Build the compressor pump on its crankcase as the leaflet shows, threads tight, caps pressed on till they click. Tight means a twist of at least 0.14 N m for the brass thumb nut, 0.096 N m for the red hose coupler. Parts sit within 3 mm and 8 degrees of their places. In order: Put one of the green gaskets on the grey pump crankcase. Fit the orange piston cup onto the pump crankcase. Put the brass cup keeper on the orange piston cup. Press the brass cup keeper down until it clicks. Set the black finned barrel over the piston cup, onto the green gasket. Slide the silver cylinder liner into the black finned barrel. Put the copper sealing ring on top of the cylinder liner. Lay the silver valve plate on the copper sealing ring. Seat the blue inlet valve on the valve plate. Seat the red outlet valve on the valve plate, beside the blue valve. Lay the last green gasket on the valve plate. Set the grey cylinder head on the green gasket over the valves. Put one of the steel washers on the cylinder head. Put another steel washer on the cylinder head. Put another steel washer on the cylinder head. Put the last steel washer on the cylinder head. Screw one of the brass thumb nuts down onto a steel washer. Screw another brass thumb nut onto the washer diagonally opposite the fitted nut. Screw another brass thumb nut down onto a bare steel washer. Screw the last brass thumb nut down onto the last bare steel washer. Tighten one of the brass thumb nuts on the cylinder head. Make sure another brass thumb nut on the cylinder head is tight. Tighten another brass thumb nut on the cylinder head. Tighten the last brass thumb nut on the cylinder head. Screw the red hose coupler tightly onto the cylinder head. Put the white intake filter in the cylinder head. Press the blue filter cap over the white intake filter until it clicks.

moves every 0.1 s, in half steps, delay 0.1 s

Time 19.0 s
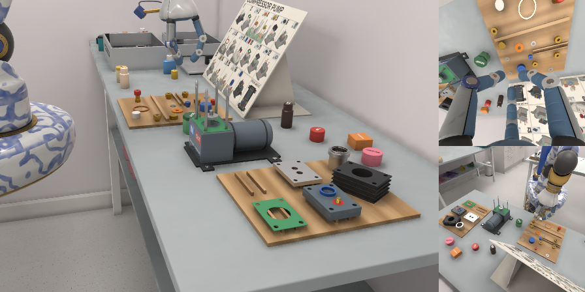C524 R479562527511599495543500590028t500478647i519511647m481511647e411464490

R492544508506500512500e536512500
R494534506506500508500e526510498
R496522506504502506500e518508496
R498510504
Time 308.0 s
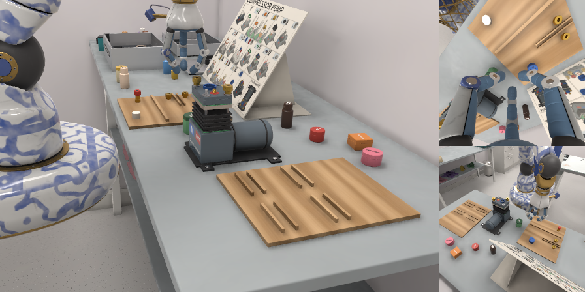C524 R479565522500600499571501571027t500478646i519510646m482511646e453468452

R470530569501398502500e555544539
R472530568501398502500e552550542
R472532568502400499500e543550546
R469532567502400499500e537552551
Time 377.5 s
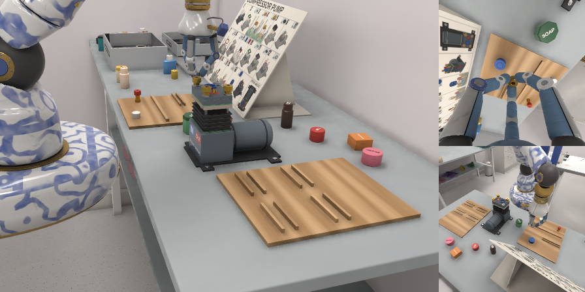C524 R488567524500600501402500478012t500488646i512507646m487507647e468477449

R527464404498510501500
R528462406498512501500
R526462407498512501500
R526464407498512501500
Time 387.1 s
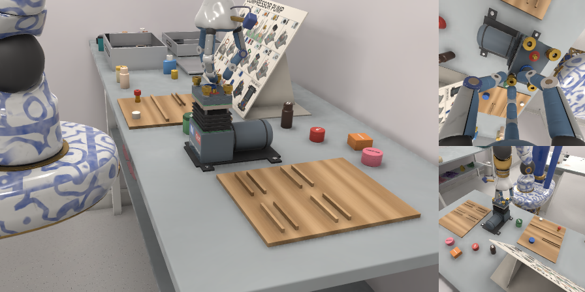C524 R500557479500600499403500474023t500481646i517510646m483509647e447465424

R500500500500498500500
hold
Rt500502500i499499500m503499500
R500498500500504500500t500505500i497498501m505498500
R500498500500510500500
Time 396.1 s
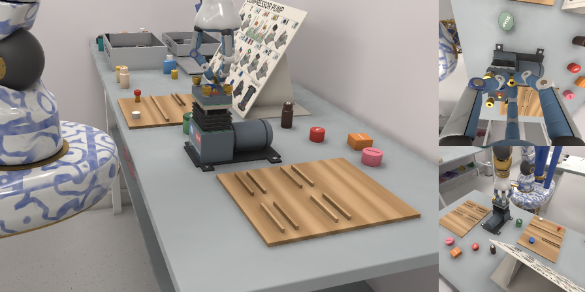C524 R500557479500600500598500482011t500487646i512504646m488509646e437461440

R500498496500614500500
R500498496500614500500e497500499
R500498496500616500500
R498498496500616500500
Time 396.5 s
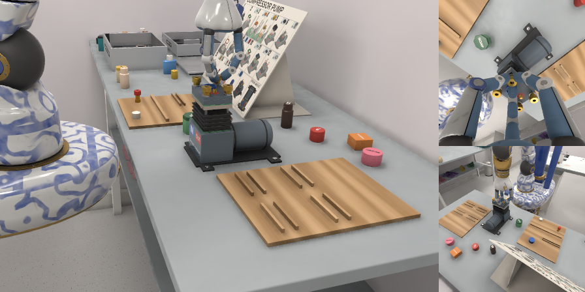C524 R500557479500600500558500418011t500487646i512505646m488509646e437461440

R498498496499616498500
R498498496499608498500
R497498497500566500500
R497498499500522500500
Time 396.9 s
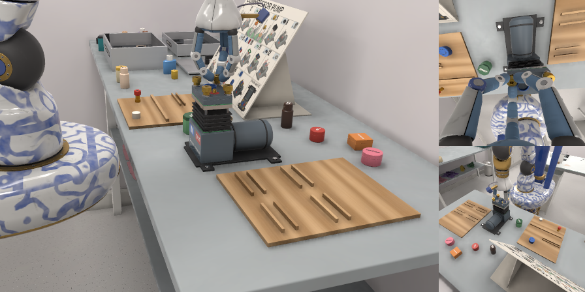C524 R501557479500600500464500407011t500487646i512505646m488509646e436461441

hold
hold
R497498499498492501500t500510495i488497494m511492494
R497496497498486501500t500503498i496499498m504497498
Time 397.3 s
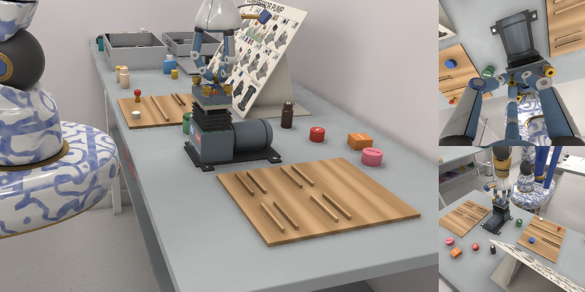C524 R501557479501600500455500411011t500487646i512505646m488509646e436461442

R497496497500482500500t500499500i501500500m499500500
R497498499500470500500t500499500i501500500m499501500
R497498499498436501500t500499500i501501500m499501500
R497500499498402501500t500498500i502501500m498502500
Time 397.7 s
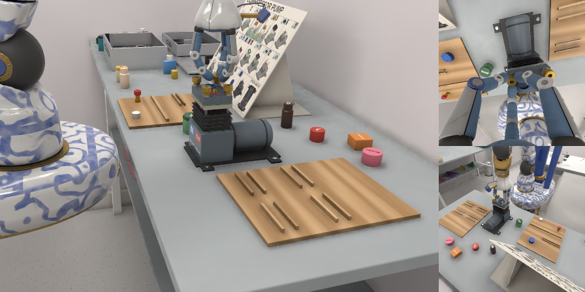C524 R501557479501600500464500407014t500485647i513506646m486509646e436461441

R499500498498386501500t500498499i502501499
R499500498498384501500i502501499
R500500500498384501500m501500499e508502490
R500500500499384503500
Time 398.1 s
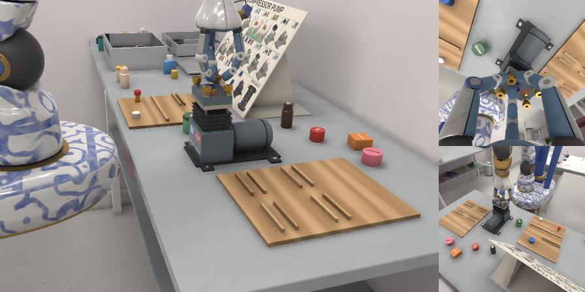C524 R500557478500600499547499412020t500483646i515507646m484511646e436461441

R502498499501384502500t500499501i501501501m500499500
R500500500500384500500m499499501
R498500501500384500500i500502501
R500500500498386501500t500499500m499500501
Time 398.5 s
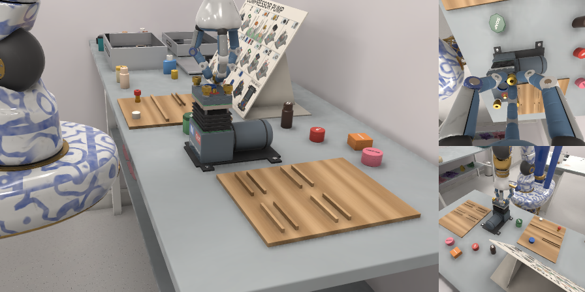C524 R500557478500600499598500481021t500482647i517508646m485510646e437461439

R502500499498386501500i500501500
R500500500498384501500
R500500500500384500500
R500500500500384500500e509502485
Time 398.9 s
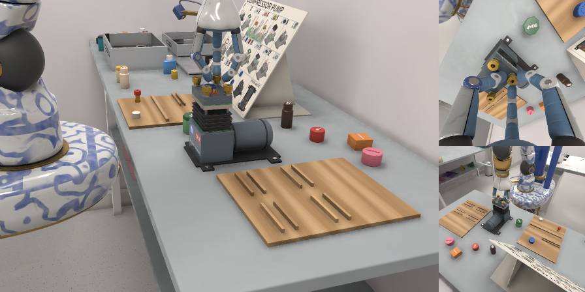C524 R500557478500600499577500564022t500481647i516509647m484510647e438461438

R500500500498384501500
R500500500498386501500
R500500500498386501500
R500498500498384501500
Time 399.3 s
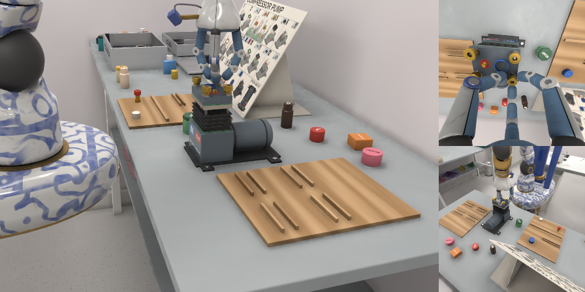C524 R500557479500600499499501600023t500481647i517509646m484510647e439461435

R500498500500384500500
R500500500500384500500
R499500498498384501500e519508474
R500500500498386501500
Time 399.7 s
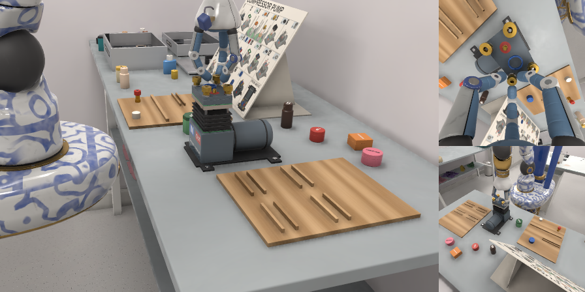C524 R500557478501600500421501562023t500481647i517509646m484510647e441462432

R500500500501386502500
R498500501501392502500
R500500500500434500500
hold
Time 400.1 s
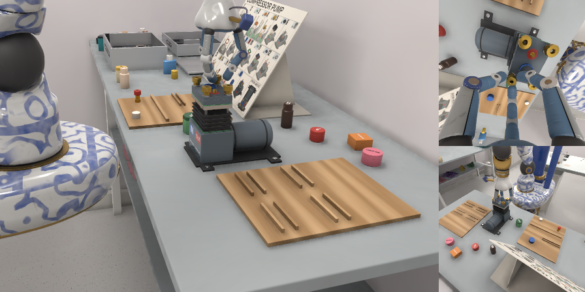C524 R500557478500600500402500480023t500481647i517509646m484510647e446464425

R500500500500498500500
hold
Rt500503500i498499500m503498500
R500500500500504500500t500505500i496498500m504497500
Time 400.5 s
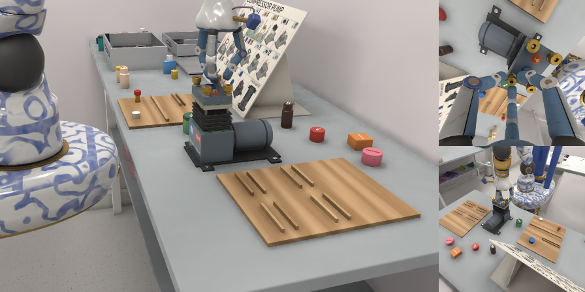C524 R500557478500600500404500471023t500481647i517509646m484510647e447465424

R500500500500510500500t500505500m505497500
R500500500500516500500t500505500i496498500m505497500
R500500500500530500500t500501500i496497500m500499499
R499500498500566500500i499500500m502498499
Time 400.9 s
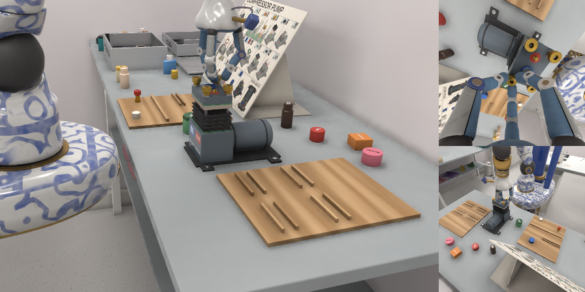C524 R500557478500600500403500476016t500485647i514508647m486508647e446464425

R499500498500598500500t500506497i493497496m508494495
R500500500500612500500t500512495i488494493m515490492
R500500500500616500500t500515492i485491490m518488488
R500498500499616498500t500514493m517487489
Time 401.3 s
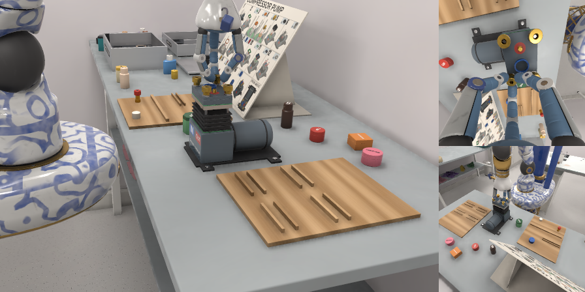C524 R500557478500600500410500543013t500486647i511507646m488509647e442463431

R500498500499616498500
R500498500502616499500
R502498499502616499500
R501498497500616500500
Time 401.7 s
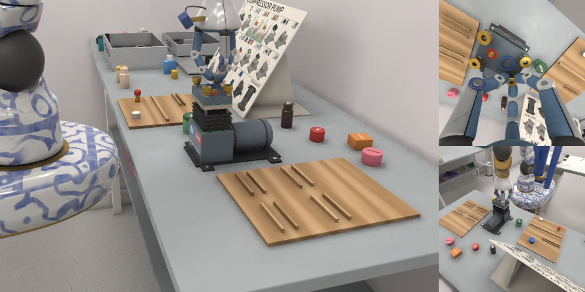C524 R500557479500600500477500597012t500486646i511507646m489509647e439461435

R501498497500616500500
R501498497502616499500m515486490
R499498498502616499500
R499498498500616500500
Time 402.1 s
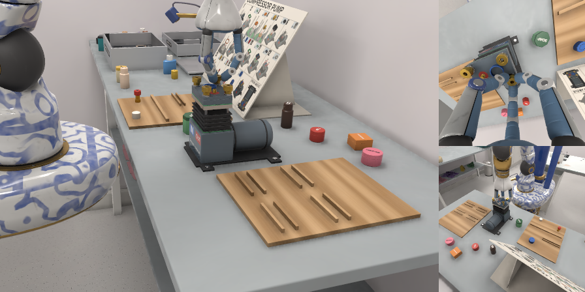C524 R500557479500600499552501586012t500487646i512507646m489509646e438461438

R499498498500616500500
R499498498500616500500
R499498498500616500500i484492491m513485490
R499498498502616499500
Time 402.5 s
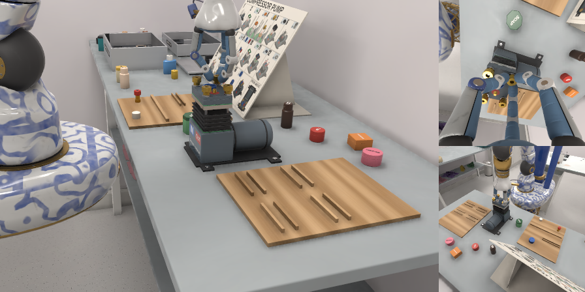C524 R500557479500600499600500502012t500486647i512507646m489509647e437461439

R499498498502616499500
R499498498500614500500e499500498
R499498498500616500500
R499498498500616500500
